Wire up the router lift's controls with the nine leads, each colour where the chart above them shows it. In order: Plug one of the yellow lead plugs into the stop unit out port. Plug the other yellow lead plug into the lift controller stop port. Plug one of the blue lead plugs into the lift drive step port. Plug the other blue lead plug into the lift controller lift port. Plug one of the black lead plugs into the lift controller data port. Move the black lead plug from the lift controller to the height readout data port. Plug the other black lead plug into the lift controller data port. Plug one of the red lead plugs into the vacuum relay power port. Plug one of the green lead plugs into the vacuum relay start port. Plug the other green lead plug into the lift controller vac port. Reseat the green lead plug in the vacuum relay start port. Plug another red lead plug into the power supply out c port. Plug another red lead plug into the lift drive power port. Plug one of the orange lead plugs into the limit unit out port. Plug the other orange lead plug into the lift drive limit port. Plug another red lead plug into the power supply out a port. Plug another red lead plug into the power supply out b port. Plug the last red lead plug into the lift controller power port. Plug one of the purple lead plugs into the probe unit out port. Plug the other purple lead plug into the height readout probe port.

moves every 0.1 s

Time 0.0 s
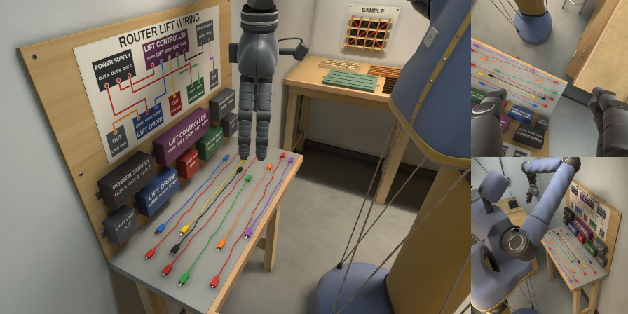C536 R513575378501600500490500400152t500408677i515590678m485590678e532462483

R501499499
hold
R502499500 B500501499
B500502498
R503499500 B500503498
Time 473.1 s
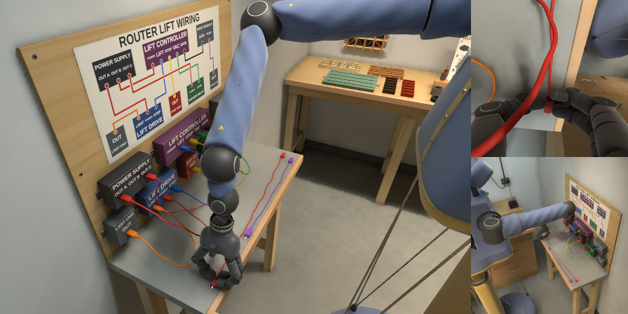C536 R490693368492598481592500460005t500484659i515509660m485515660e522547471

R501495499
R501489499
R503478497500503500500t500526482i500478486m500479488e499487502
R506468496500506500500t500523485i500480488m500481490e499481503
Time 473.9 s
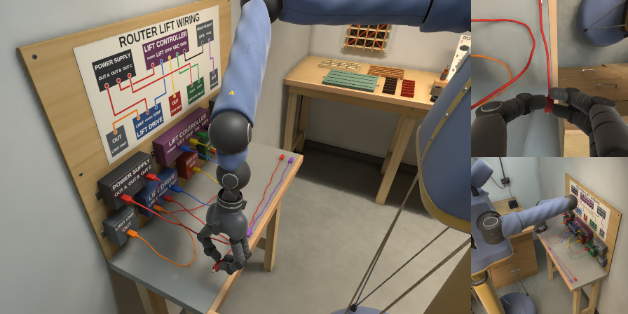C536 R494668366488598483582500442005t500484660i515509662m485515661e522534474

R506453499500515500500t500527480i500475483m500477486
R502452500500516500500
R501456502500517499500t500527479
R500459504501518499500e502475501
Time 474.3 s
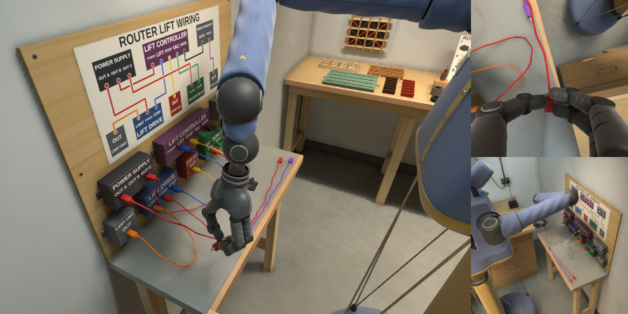C536 R495649367484598486566500424005t500484660i515509662m485515661e523523477

R497464506501519500500e502476500
R494471506500519500500
R491480508500518500500
R488485509500518500500
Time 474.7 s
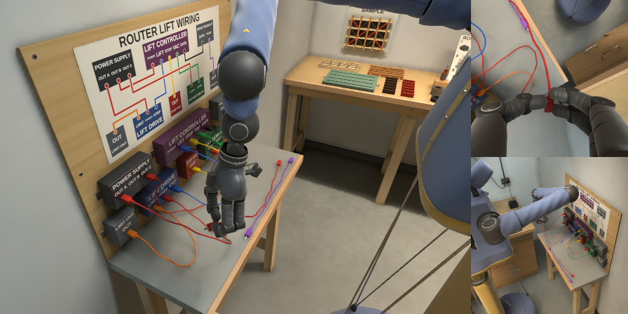C536 R492638371481598491543500410005t500484660i515509662m485515661e524515478

R487489510501519500500t500526480i500476483
R487489510500519500500t500524483i500479485m500480488
R487489509500518500500i500478485m500479488
R487490510501518500500e500494498
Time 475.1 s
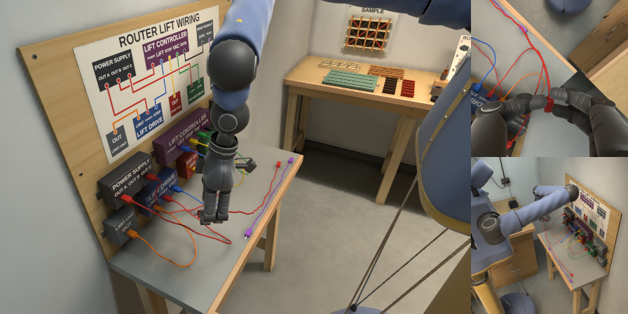C536 R486634376480598496517500401005t500484660i515509662m485515661e525513478

R486491510501519500500t500521485i500480487m500482489e499495495
R483492511501519500500t500522485m500481489e499495495
R478496513501518500500e499484489
R472500516502518501500t500521486i500481488m500482490e498483485
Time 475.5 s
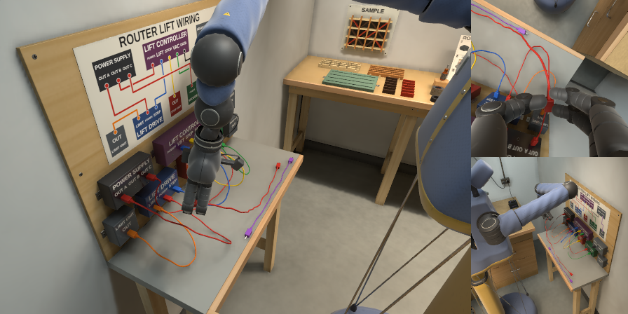C536 R478632382480598503489501401005t500484660i515508662m485515661e524509475

R468502517503518501500t500522485i500480487m500481489e497493487
R468504518503518501500t500525482i500478485m500479487e496504489
R466505519503518501500t500522485i500480487m500482489e495510489
R466507519502516501500m500481489e495511489
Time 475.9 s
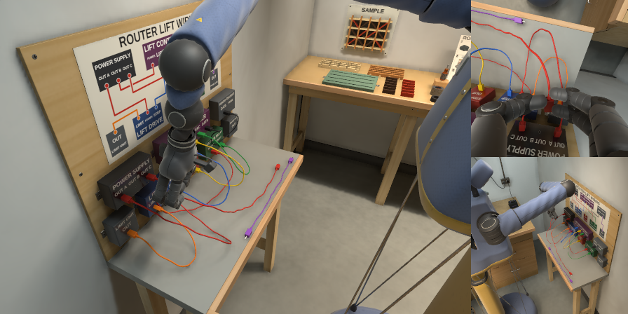C536 R463634390482598512464505407005t500484660i515508662m485515661e523508470

R466510518502511501500t500525482i500478485m500479487
R465512518501506501500t500527480i500476483m500477486
R468512516t500528479i500475482m500476485
R472510514
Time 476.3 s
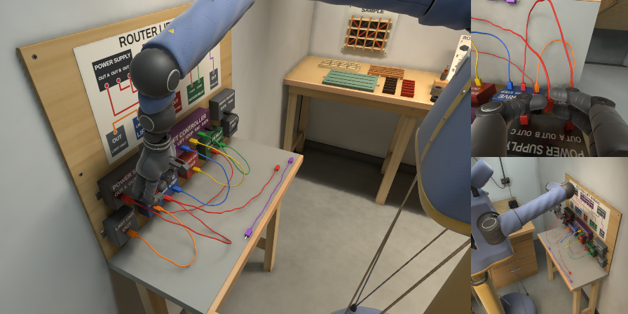C536 R449640398483597514456505410005t500484660i515509662m485515661e521513467

R480506510
R488501505
R495498501t500527480i500476483m500477486
Rt500524483i500478485m500480488
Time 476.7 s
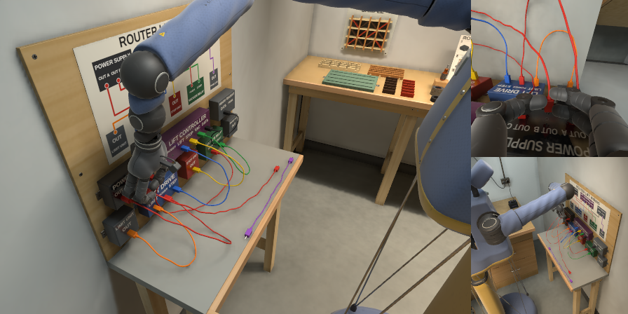C536 R444641400482597514456505410005t500484660i515509662m485515661e521515467

R501499499t500521485i500481487m500482489
hold
hold
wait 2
R498498501
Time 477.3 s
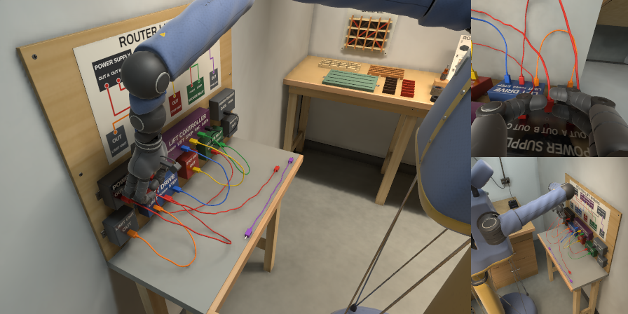C536 R444641400482597514456505410005t500484660i515509662m485515661e521515467

R496499502e499499496
R494499503501501500500e499500495
R493499503
R492500504t500524483i500479485m500480488
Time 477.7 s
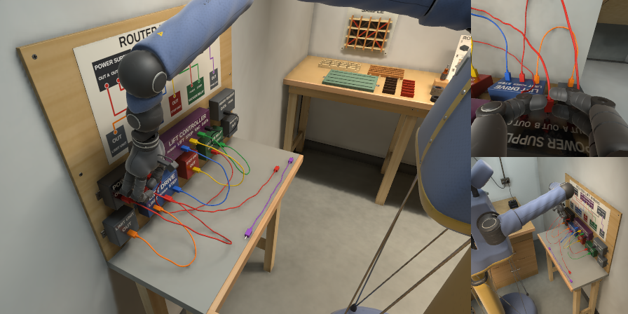C536 R442641402482597515456505410005t500484660i515509662m485515661e521514466

R493501503t500526481i500477484m500478487
R494501503t500528479i500475482m500476485
R493501504
R491501505
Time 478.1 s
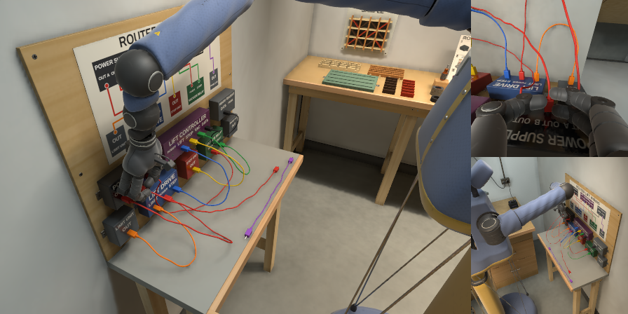C536 R440641403482597514456505410005t500484660i515509662m485515661e521515466

R490501505
R488501506
R487501507
hold
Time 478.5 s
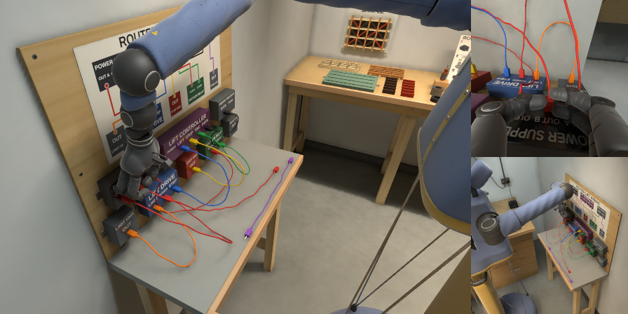C536 R439640403482597514456505410005t500484660i515509662m485515661e521516465

hold
R492501504
R495501502
R498501501
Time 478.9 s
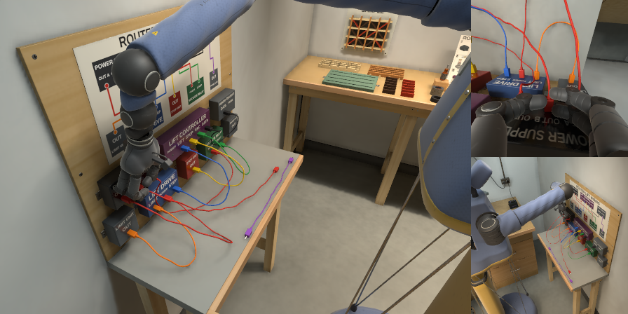C536 R439640403482597515456505410005t500484660i515508662m485515661e521516465

R499501501
R500501501
hold
hold
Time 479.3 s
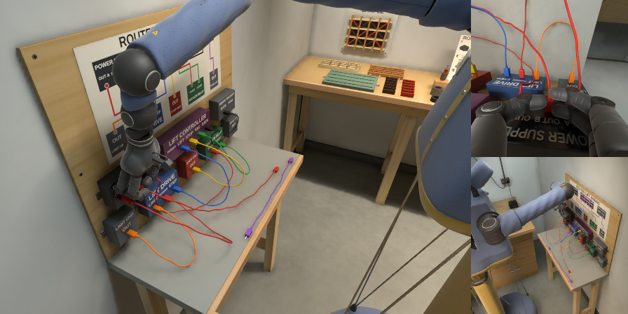C536 R439640403482597515456505410005t500484660i515509662m485515661e521515466

R500500500
R501500499
R502500499
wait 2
Rt500525481i500478484m500479486
Rt500513489i500492491m500490492
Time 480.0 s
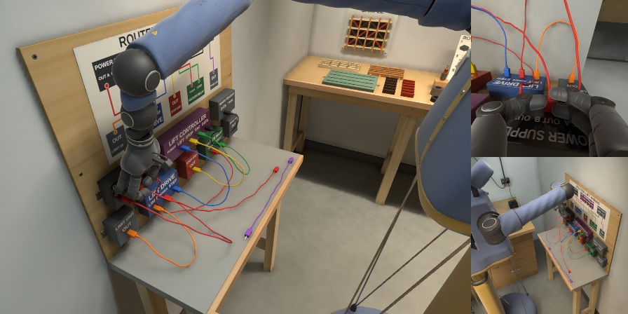C536 R439640403482597515456505410005t500484660i515509662m485515661e521515466

Rt500498497i500508497m500503498
Rt500492499i500514498m500508499
Rt500490500i500514500m500508500
R501499499m500508501
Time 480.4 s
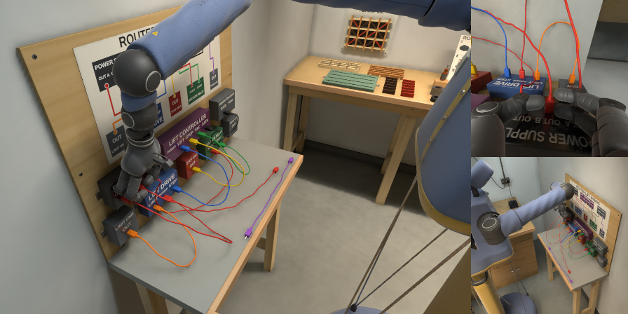C536 R439641403482597515456506410019t500478658i515520660m485521660e521515466

Rt500497500i500503500m500503500
hold
Rt500501500m500499500
R500499499
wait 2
R501497499
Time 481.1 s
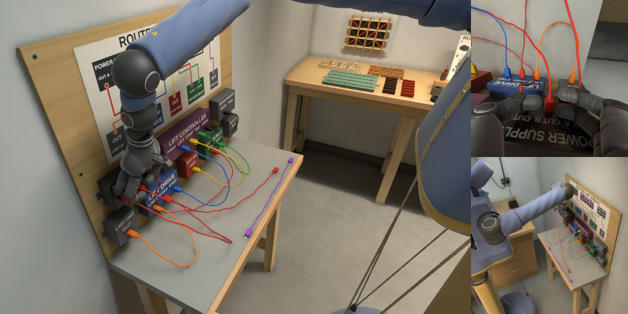C536 R439641403482597515456506411024t500476658i515523660m485522660e521515465

R502494499
R505489498
R509482496499501501500e502490504
R518476495498504501500e505483510
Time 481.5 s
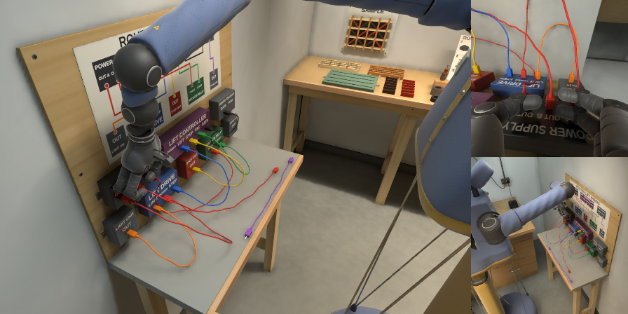C536 R440637403481597515455505411024t500476659i515523660m485522660e521512467

R530474496496508500500e508471512
R539478503496512500500e511473520
R542485512497515500500e512476522
R542493520498517499500e513480524
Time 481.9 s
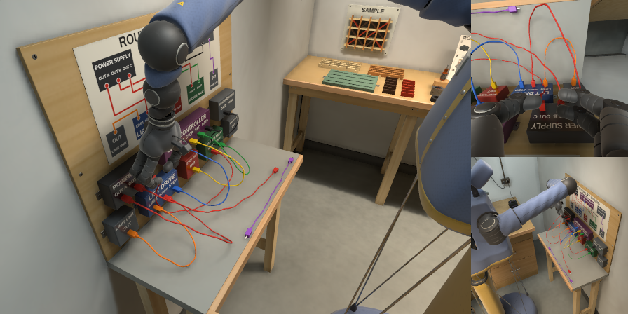C536 R455628404482598513442500419024t500476658i515523660m485522660e526500475

R542497526499518499500e512488525
R543501529499519499500e512495527
R543501529500520499500e513486522
R543501529500520499500e514484521
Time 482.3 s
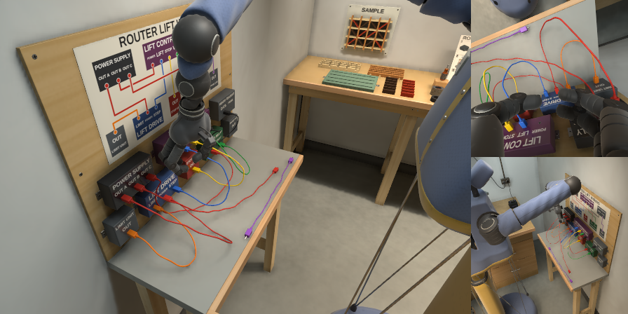C536 R473628416486598516422499437024t500476659i515523660m485522660e532494486

R543500528500519499500e514492525
R543501528500519499500e515501531
R542501529500519499500e515504530
R541503530500519499500e516505530
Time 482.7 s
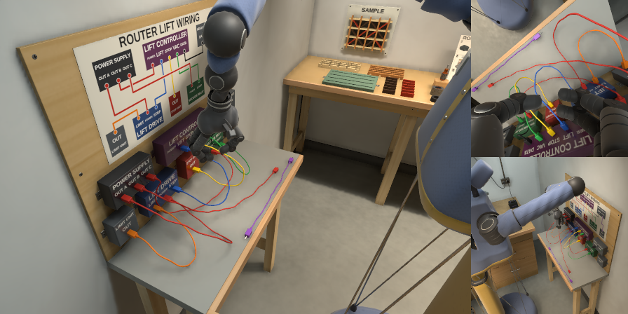C536 R491628429491598519408499461024t500476659i515523660m485522660e539491498

R540505530500518499500e517505531
R539511532500518498500
R535516533500517499500
R533521535501516499500
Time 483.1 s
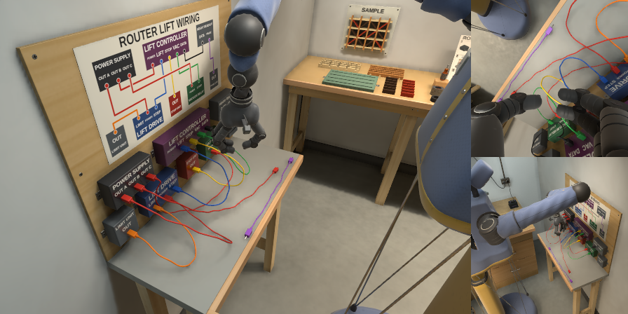C536 R507633443497598520401500487024t500476659i515523660m485522660e547495511

R531522535501515499500e519516532
R532523536500516499500e521517531
R532523536500516500500e524518533
R531523537500516500500
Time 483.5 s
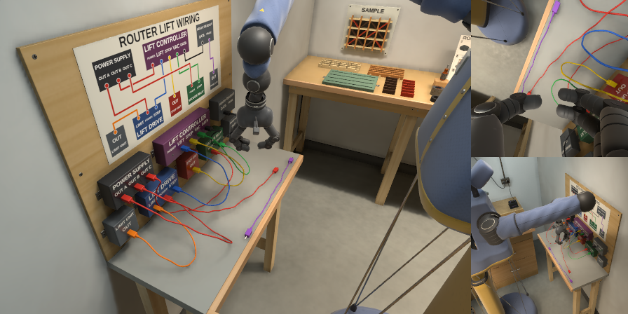C536 R520643459502598520400500509024t500476659i515523660m485522660e555502525

R531523536500515500500
R527519530501513500500
R518513520501509500500e520523523
R511509511500506499500e520536523
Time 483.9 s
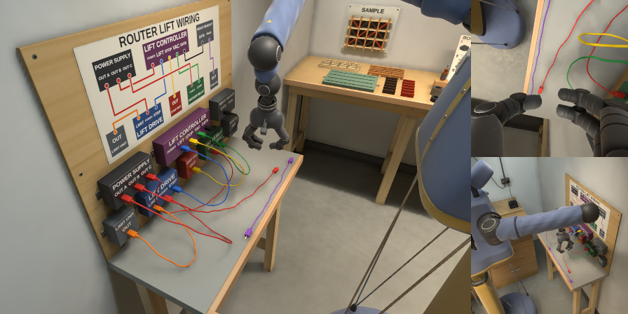C536 R531651472506598520404500528024t500476659i515523660m485522660e566510537

R510508509500505499500e526551528
R511508511501504500500
R511507513501504500500
R511514514500505500500
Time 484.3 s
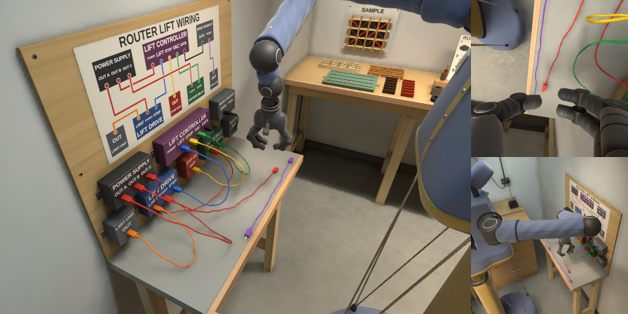C536 R535655477508598519406501534024t500476659i515523660m485522660e574524545

R514527518500507500500e537565524
R515539520501507500500e534561522
R516550523501506500500e520533512
R512549519501504501500e501499501
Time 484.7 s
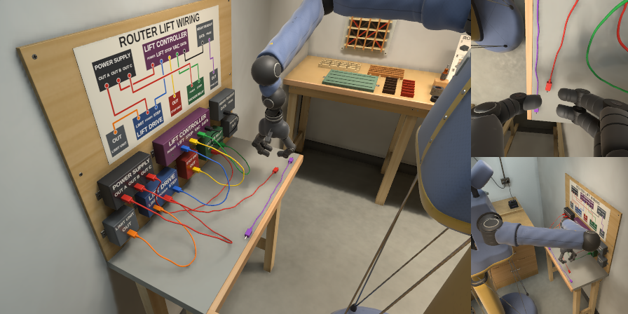C536 R541671485510598518410501543024t500476659i515523660m485522660e583540551

R507542513501503501500e498501499
R506534508e505513503
R505522504500501501500e508515504
R503511502
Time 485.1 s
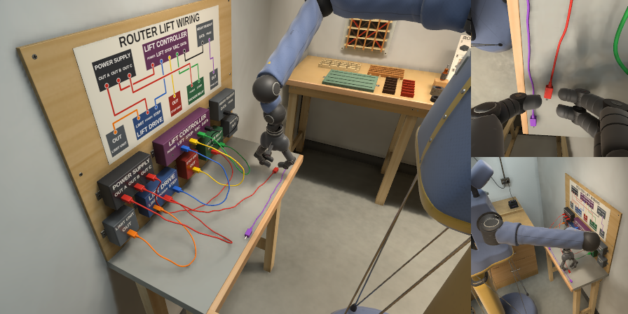C536 R543686490510598519411501545024t500476659i515523660m485522660e582543550

hold
hold
hold
hold
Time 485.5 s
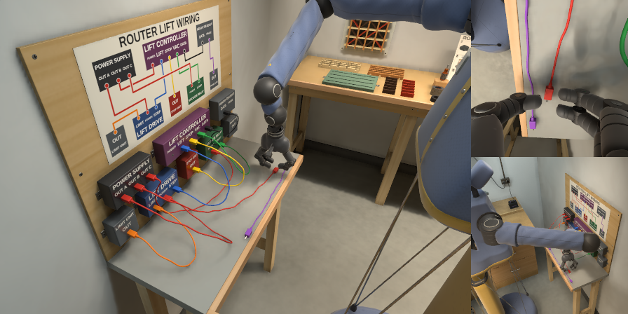C536 R543687490509598518411500545024t500476659i515523660m485522660e583543550

hold
R501499499
hold
hold
R499504497500502500500
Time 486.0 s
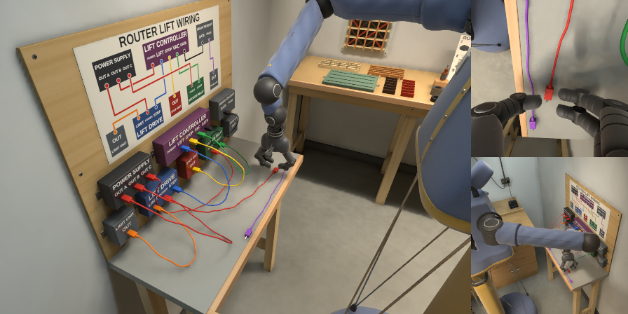C536 R543687490509598518411500546024t500476659i515523660m485522660e583544550

R498509495500503500500
R498512495500503500500
R499511497
R501510498
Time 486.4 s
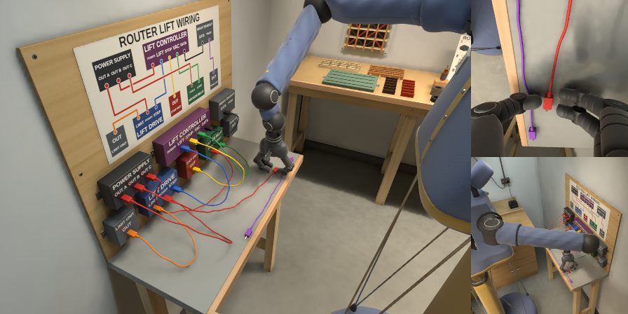C536 R542692489510598518413500549024t500476659i515523660m485522660e581547549

R501507499
R500503499500500500500
hold
Ri500501502
Ri500501503
hold
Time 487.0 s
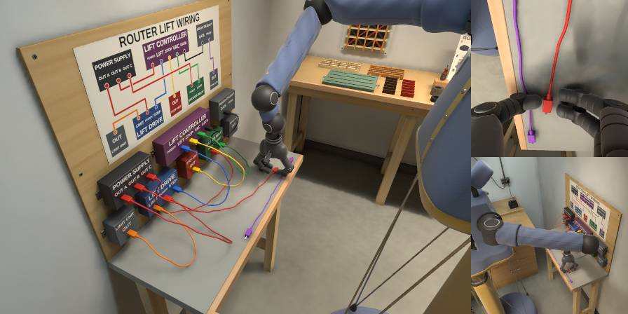C536 R542694489510598518413500549023t500476659i515522658m485522660e582549549

hold
Rt500505500i500497502m500495500
hold
Ri500497502m500495500
R502500498t500503500i500497502m500495500
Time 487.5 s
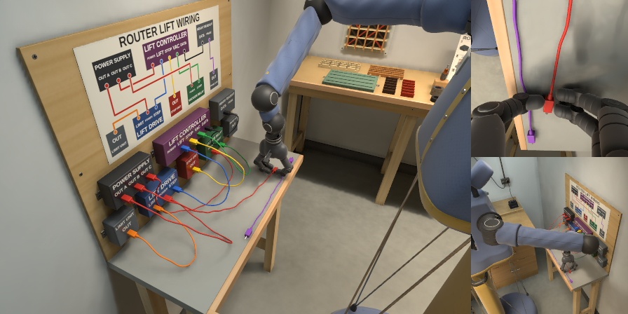C536 R542694489510598518413500549015t500481659i515519658m485518660e582549549

Rt500503500i500497502m500495500
Rt500503500i500497502m500495500
Rt500498500i500496502m500500499
Ri500496501m500501499
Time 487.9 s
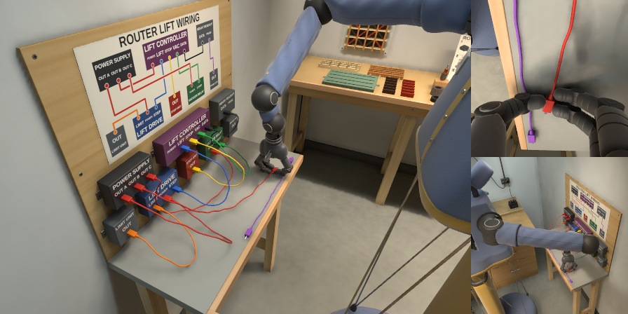C536 R542693489510598518413500549011t500482659i515515659m485515661e582549549

Ri500496501
Ri500496501
hold
Ri500497501
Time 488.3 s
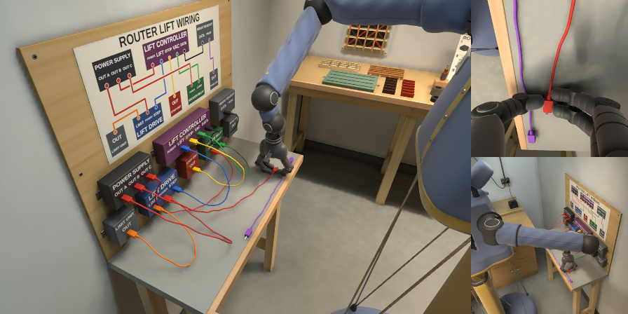C536 R542693489510598518413500549011t500479659i515511659m485516660e582549549

Rt500506498i500498500m500497499
Rt500516491i500491495m500489494
Rt500524484i500484490m500481489
Rt500525483i500481489m500479488
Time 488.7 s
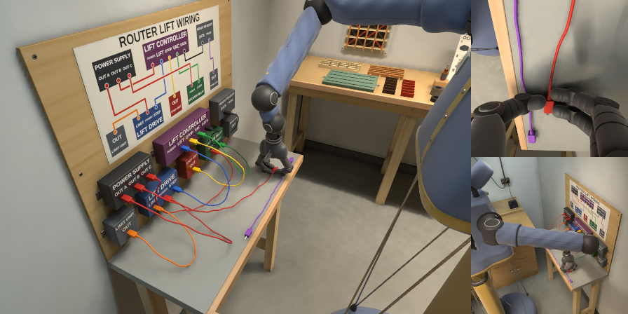C536 R542694489510598518413500549007t500483658i515510658m485515659e582549549

Ri500481489
hold
R501499499t500525482i500481489m500478488
hold
R501498499
